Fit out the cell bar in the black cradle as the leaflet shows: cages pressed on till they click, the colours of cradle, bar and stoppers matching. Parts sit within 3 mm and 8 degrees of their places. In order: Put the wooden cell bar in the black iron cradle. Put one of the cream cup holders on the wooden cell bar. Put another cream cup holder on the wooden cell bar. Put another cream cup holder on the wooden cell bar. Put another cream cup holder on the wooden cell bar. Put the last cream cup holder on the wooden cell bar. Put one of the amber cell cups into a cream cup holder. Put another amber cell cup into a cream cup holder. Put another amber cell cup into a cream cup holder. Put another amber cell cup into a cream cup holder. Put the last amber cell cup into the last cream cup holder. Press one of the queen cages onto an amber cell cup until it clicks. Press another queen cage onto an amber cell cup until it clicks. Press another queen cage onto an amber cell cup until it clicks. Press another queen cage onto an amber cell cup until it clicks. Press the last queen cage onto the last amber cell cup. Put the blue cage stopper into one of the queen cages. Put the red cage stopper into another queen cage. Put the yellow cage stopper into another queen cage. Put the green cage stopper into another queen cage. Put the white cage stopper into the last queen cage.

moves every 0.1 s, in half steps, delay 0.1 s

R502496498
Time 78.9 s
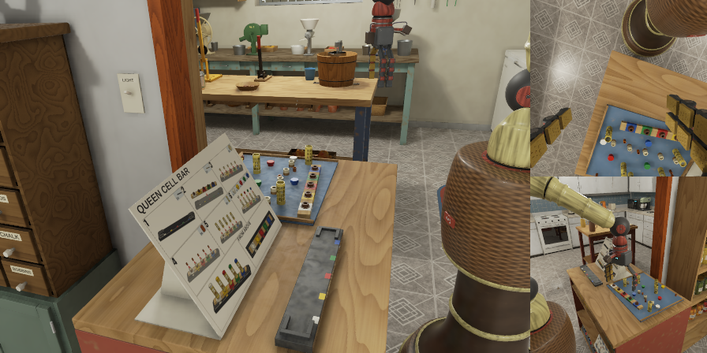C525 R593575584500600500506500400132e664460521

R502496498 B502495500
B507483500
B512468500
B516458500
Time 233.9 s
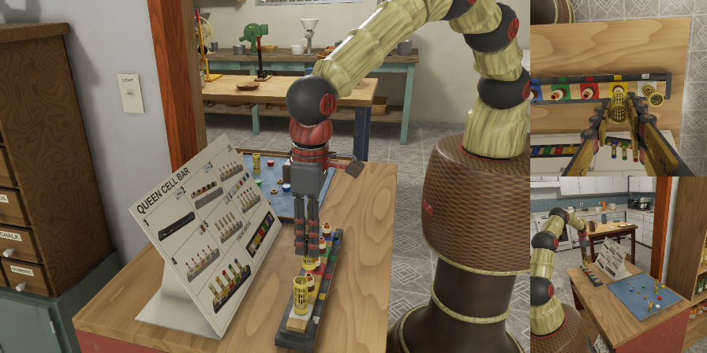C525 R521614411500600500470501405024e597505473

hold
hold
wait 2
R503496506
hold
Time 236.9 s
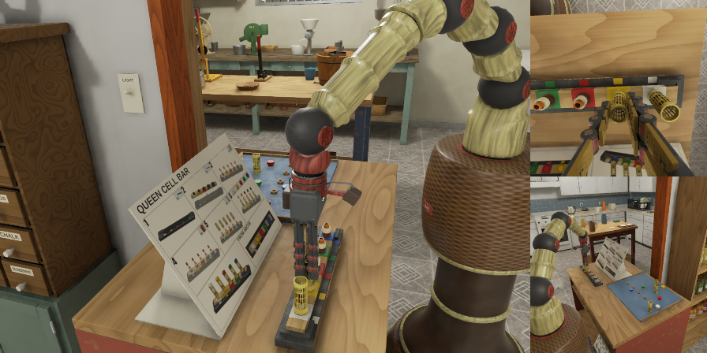C525 R520627411501600500470500405024e594511471

R505488503
hold
hold
hold
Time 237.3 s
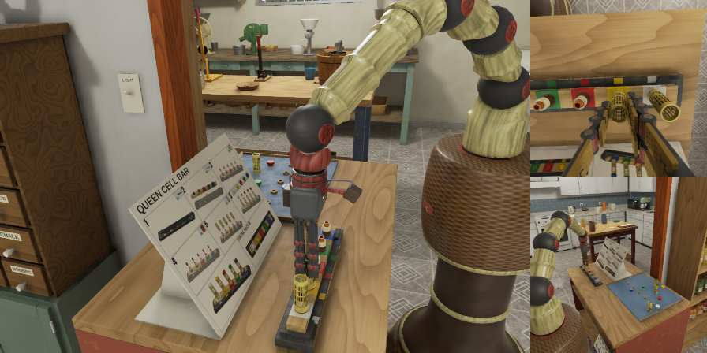C525 R521626411500600500470500405024e595510472

hold
R502498502
R502502502500500500510
hold
R503500504
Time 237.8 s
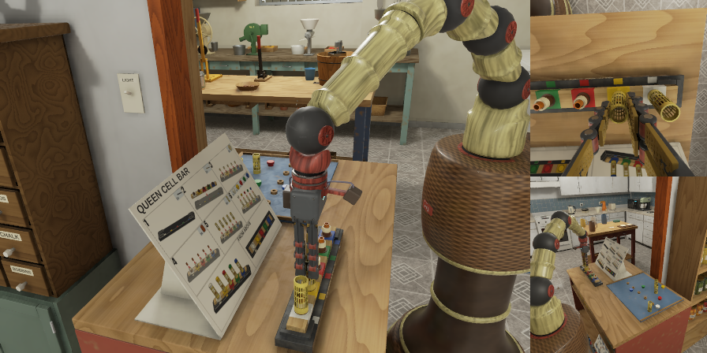C525 R521627411500600500470500405025e595511471

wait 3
R502496502
hold
R502492502
R502470502
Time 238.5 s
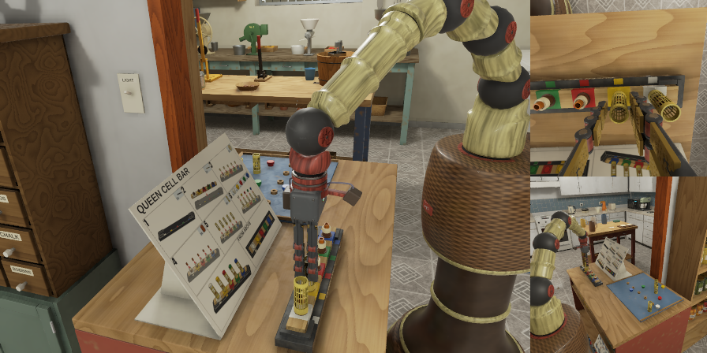C525 R521627411500600500470500405035e595511471

R503444504
R501426506
R502428512
R499434520
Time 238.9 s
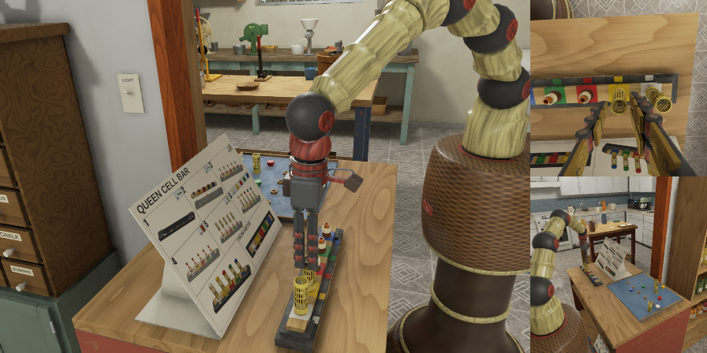C525 R521617412500600500470500405035e597505474

R497442533500500500505
R495452547
R495460557
R494470570
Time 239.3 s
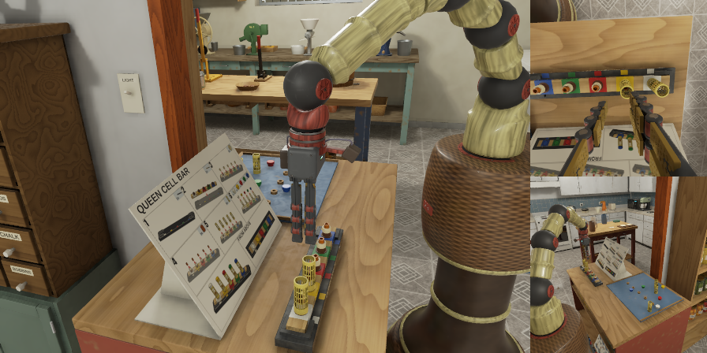C525 R519606419500600500470500405035e599498479

R490474580
R488482593
R487488603
R487496611
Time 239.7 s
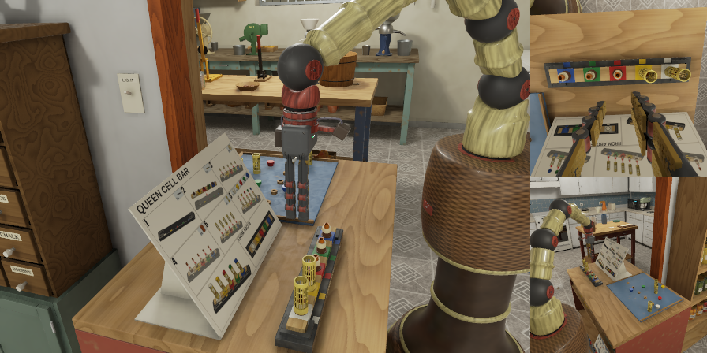C525 R517603438500600500470500405040e600492489

R485500618
R484502620
R484502620
R484502620
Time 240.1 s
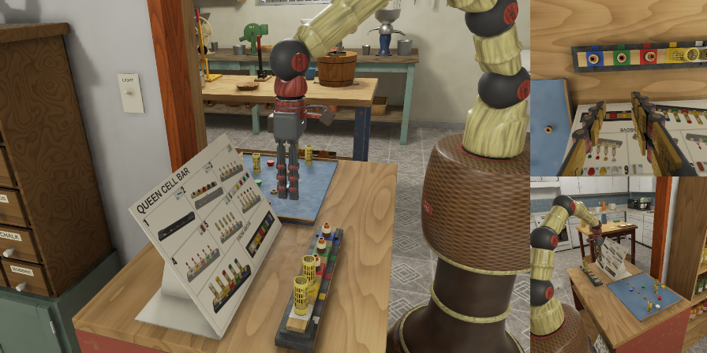C525 R513603458500600499470500405040e600488500

R481502618
R478504619
R476506619
R473508617
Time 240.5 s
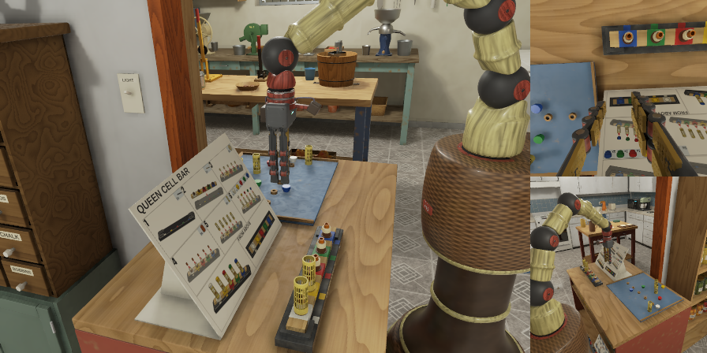C525 R509605481500600499470499405040e598487511

R471508616
R467510616
R465510615
R463510615
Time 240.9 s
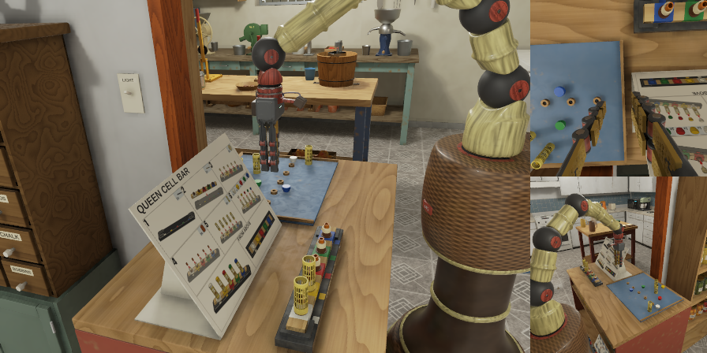C525 R501608507501600499470500405040e594489520

R461510613
R460514611
R456514610
R454514610
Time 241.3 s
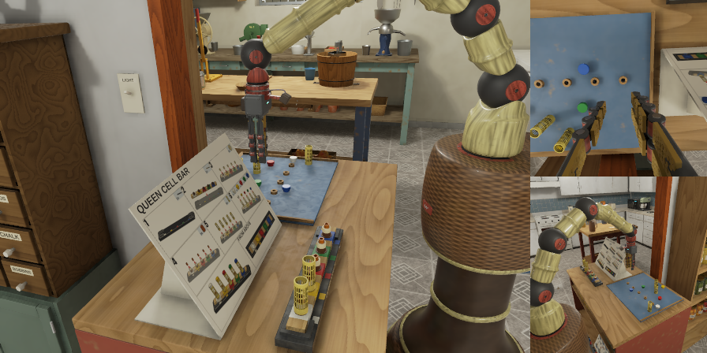C525 R494610527501600499470500405040e587495530

R454514610
R456514610
R456516608
R457518604
